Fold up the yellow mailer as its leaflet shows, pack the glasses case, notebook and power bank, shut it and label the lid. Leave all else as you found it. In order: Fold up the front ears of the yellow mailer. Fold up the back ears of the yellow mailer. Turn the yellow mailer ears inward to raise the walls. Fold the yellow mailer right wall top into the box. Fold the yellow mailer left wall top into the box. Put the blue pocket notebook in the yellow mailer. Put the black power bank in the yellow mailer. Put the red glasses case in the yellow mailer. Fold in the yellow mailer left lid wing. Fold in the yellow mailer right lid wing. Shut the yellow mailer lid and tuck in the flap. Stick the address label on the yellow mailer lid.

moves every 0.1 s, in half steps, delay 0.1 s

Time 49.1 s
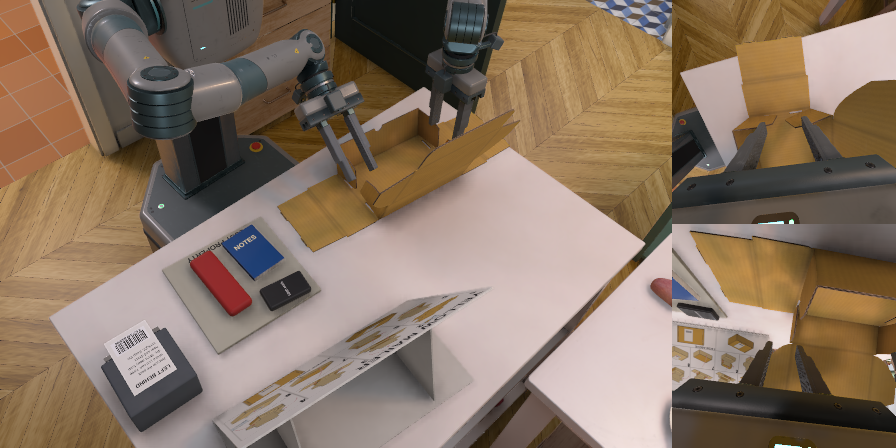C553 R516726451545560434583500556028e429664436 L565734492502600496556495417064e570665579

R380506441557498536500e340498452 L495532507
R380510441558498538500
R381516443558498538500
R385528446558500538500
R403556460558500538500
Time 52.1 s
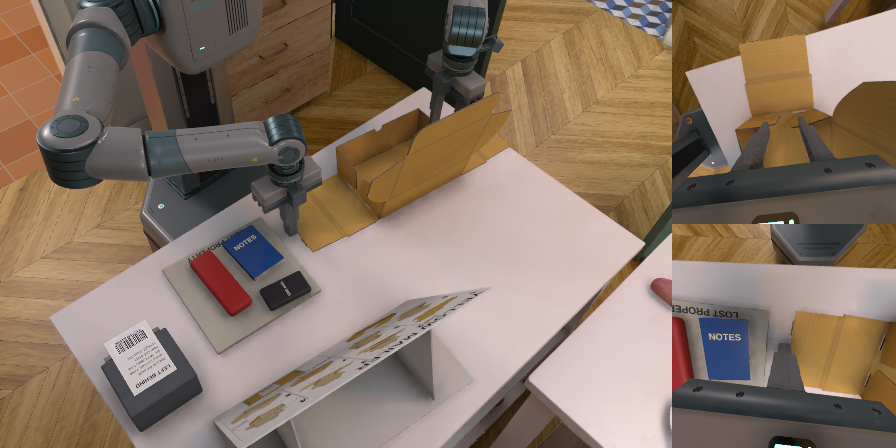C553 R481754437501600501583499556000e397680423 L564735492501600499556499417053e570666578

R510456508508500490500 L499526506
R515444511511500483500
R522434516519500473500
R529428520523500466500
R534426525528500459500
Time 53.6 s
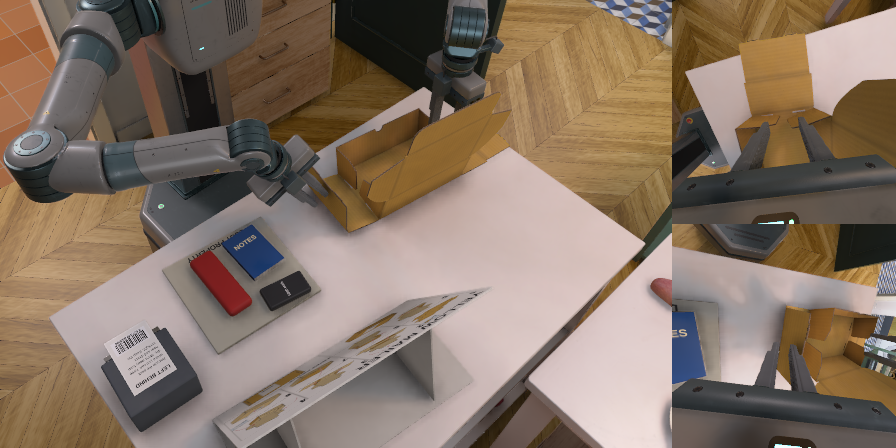C553 R497736447542586529571449548020e384686422 L564735492500600499556499417053e570666578

R578464556489500515515e619442520
R578484556486500520500e625446527
R575500553484500522503
R564514547481500527500
R554526539480500529496
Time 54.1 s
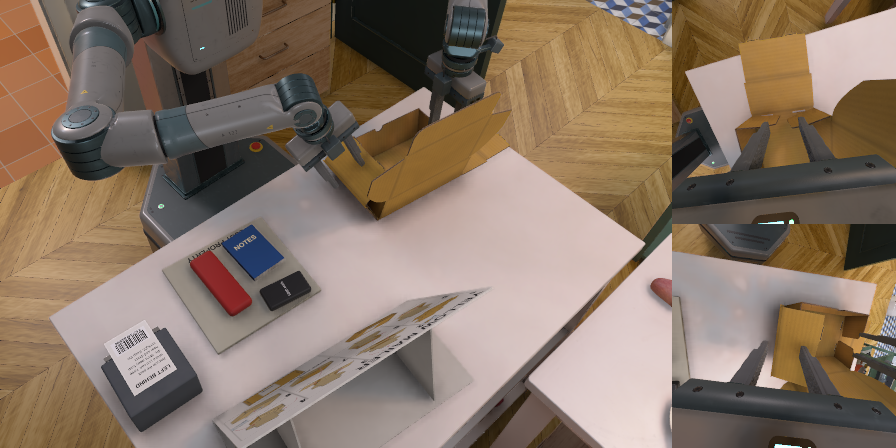C553 R511730457533592522576461551058e407675425 L564735492500600499556499417053e570666578

R540534530478500532500
R530536522478500532500
R520540516480500529500
R513546511481500527500
R507552505483500524500
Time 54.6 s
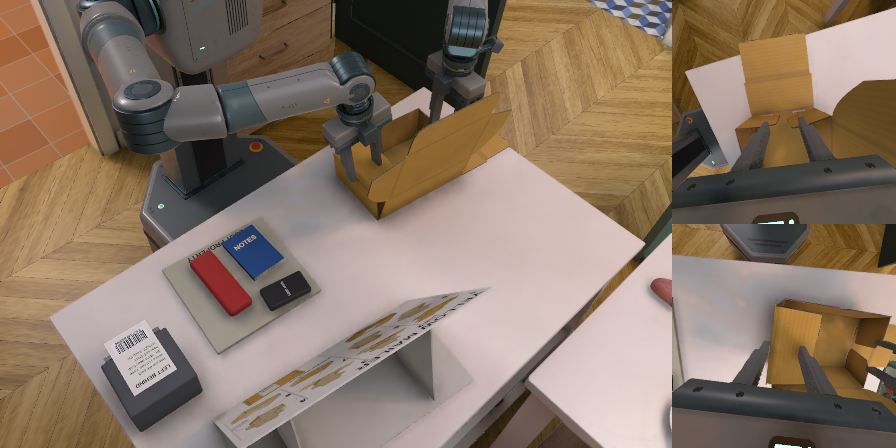C553 R520735463514599509582483555054e429669434 L564735492500600499556499417053e570666578

R500558502484498522500
R493554495489498517497
R488554492492500512485
R483544487
R483516487498500502481
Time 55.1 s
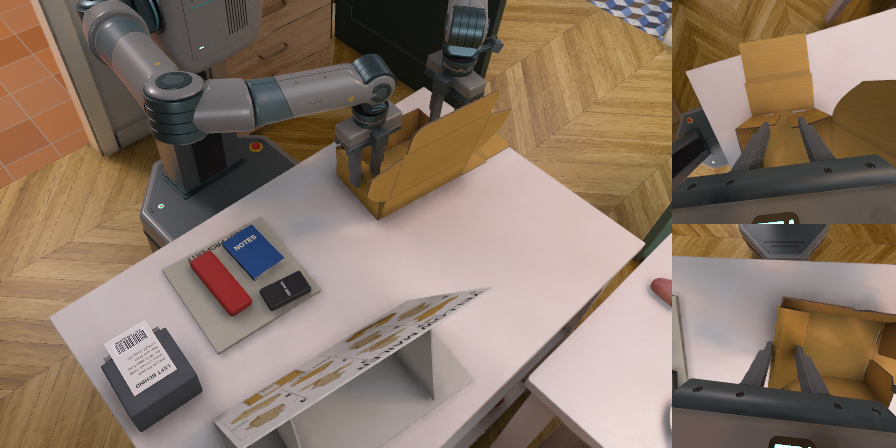C553 R520744463501600501583499556039e438671439 L564735492500600499556499417052e570666578

R481508488
R483508489498500502490
R484508491498500502490
R486512491498500502490e498500498
R486532491499500504490
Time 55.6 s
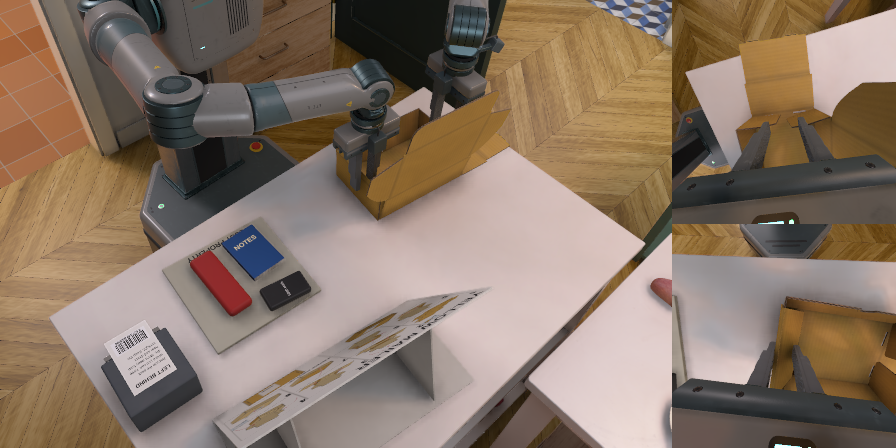C553 R519744463502600501583498556031e437671437 L564735493500600499556499417051e570666578

R486556491
R486578491
R488594492499500504490
R488594492497500507490
R486584491498500509490
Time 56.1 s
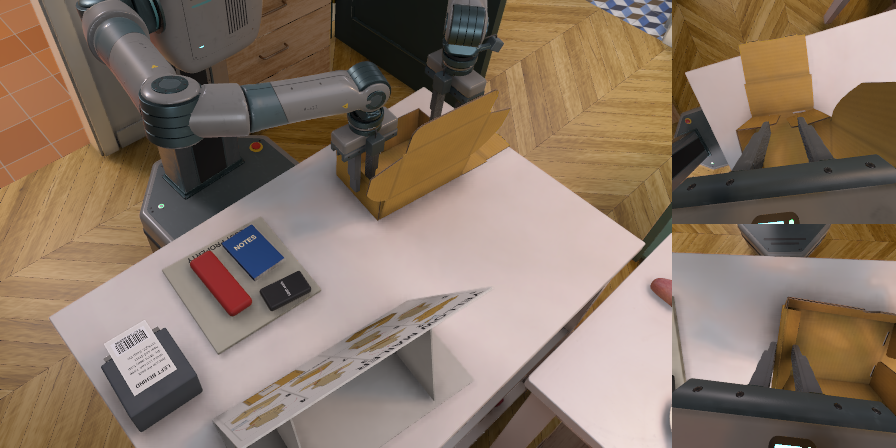C553 R519746462504600501583497556029e436673437 L564735493501600498556498417052e570666578

hold
R488562492497500507490
R488550492499500506490
R490544494499500504490
R490542494499500504490
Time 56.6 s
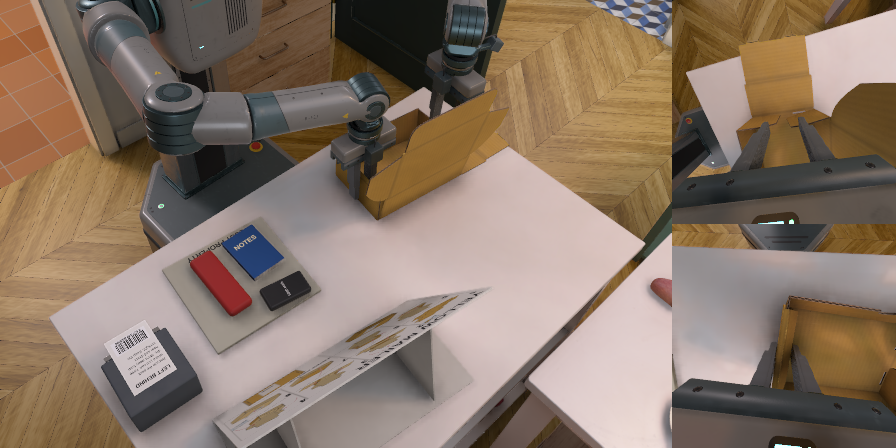C553 R518752462503600501583498556026e436676437 L564735493501600499556498417053e570666578

R490534494499500504490
hold
R493530495499500504490
R493528495500500502490
R493528497500500502490
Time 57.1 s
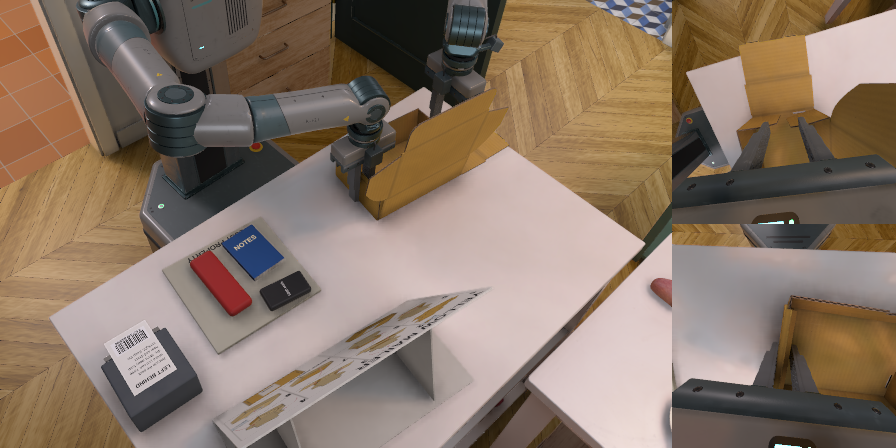C553 R518753462501600500583499556021e437676437 L564735493500600499556499417052e570666578

R495526497500500502490
R493526497499500504490
hold
hold
hold
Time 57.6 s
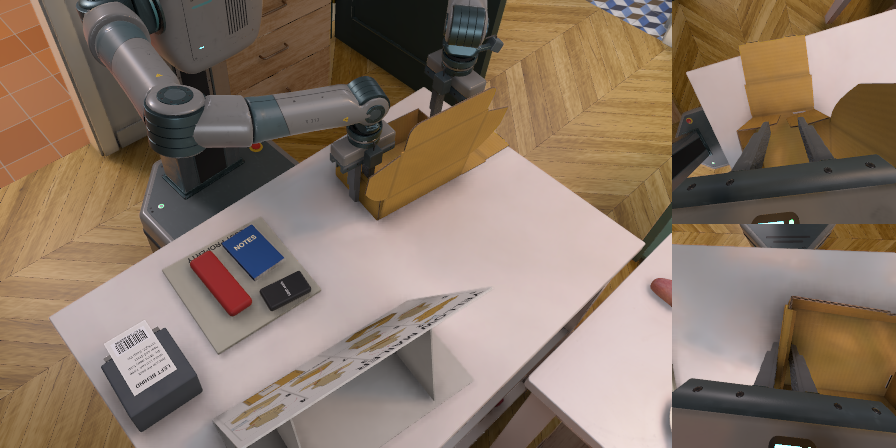C553 R518754462501600500583499556020e437676437 L564735493500600499556499417051e570666578

R495508497500500502510
R495486497
R498460498500500502500e499472504
R498438500
R498436498
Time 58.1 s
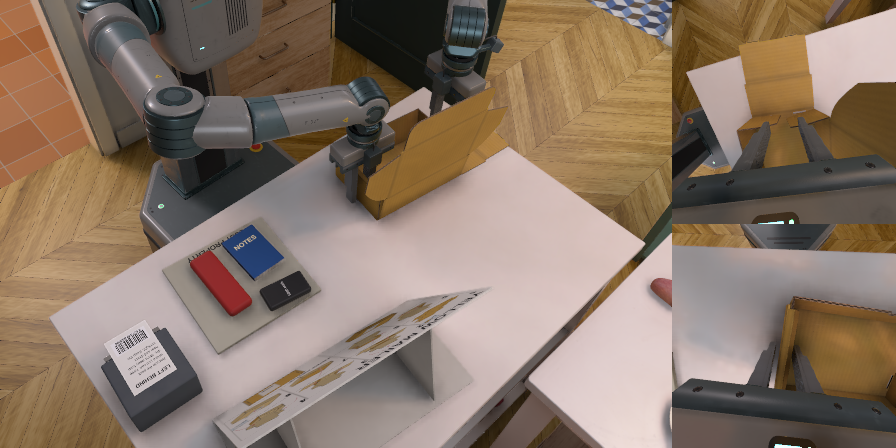C553 R517753462501600501583499556030e436676437 L564735493500600499556499417051e570666578

R496456499500500500490
hold
hold
hold
hold
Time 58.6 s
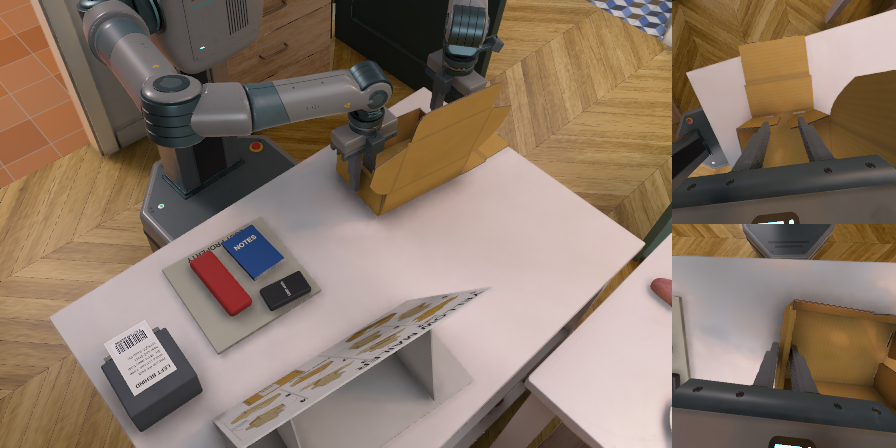C553 R517745462500600500583499556021e436671437 L564735493500600499556499417052e570665578

R497498497500500500479
hold
hold
hold
R500508500
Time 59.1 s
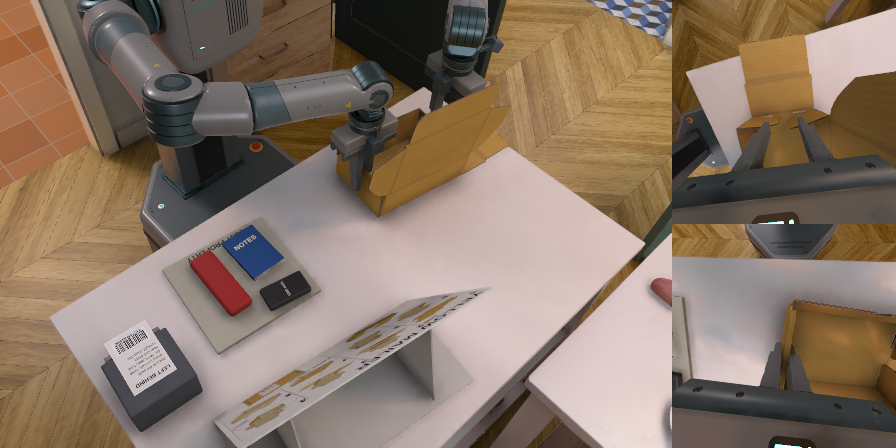C553 R517745462499600499583502556010e437670438 L564735493500600499556499417051e570665578

R502534500
R502556500
R502572500
R500568500
R500570500
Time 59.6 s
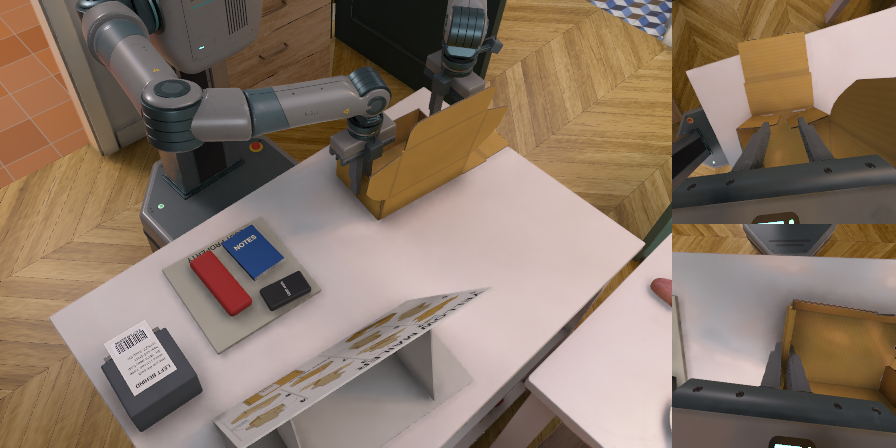C553 R517748461500600500583500556009e436673437 L563735492500600499556499417051e570666578

hold
hold
hold
hold
hold
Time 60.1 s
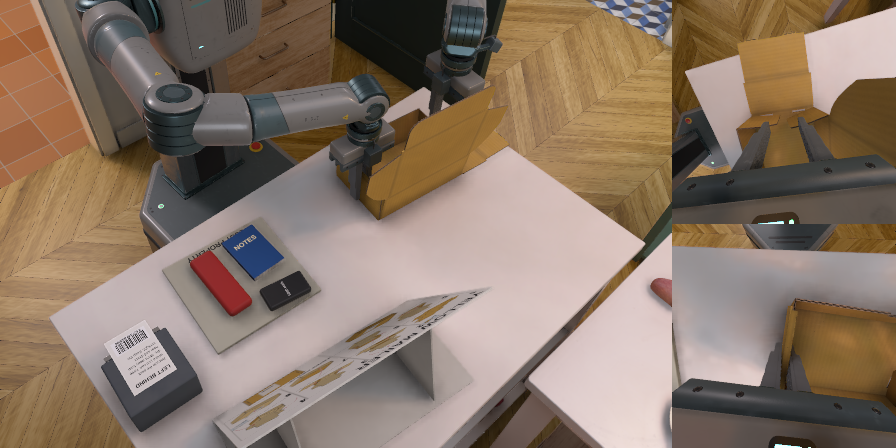C553 R517752461501600499583500557009e437676437 L563735492501600498556498417052e570666578

L503496505
L501468506
L491444504e488466494
L473426500498498502500e487458499
L450434495484486510500e501472531
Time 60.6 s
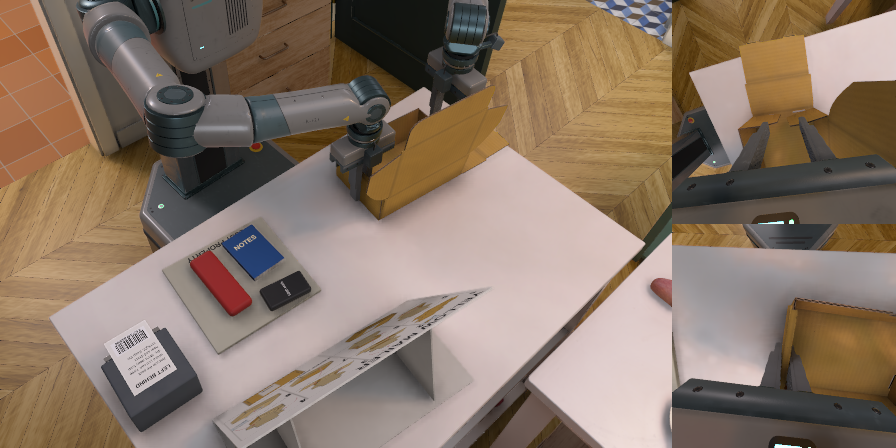C553 R517753461500600500582500557009e436676437 L564732493500600500556500417055e569664578

L430458491466470520460e517494568
L418478492451458529460
L412492491444452533460
L407496488440450536483
L406500484439450536500
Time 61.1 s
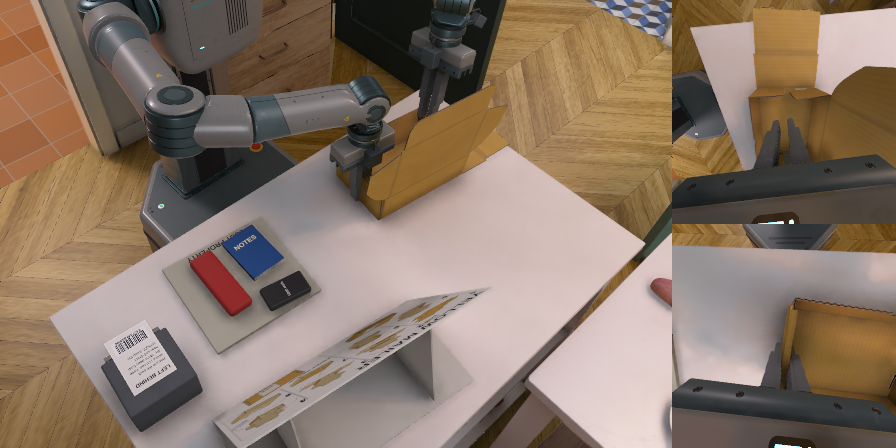C553 R517753461500600500582500557009e436676437 L549724492490596474573489433000e573664595

L405498478439450536500
L406500474439452536500
L410500473440454536500
L414502472444458535500
L418502473446460533500e513598513
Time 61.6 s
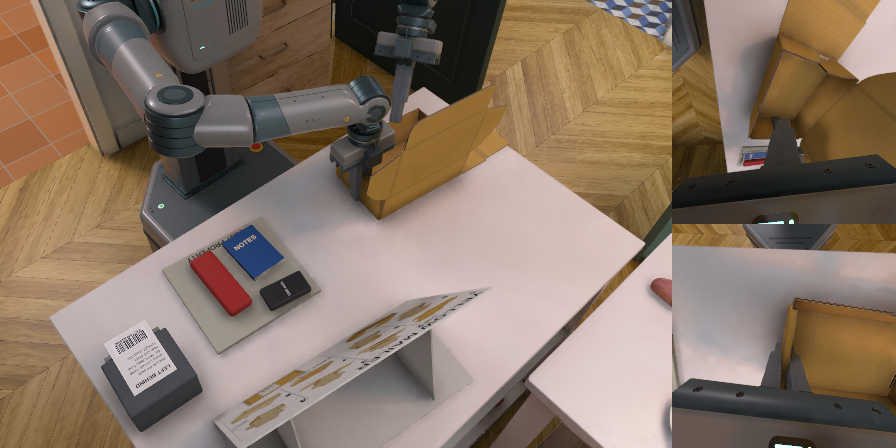C553 R517753461500600500582500557009e436676437 L534724488486577438592487463000e577672608

L420502471450462532500
L425502468453464529500
L429502457464474522500e498620435
Re504510501 L432504446
L440510434
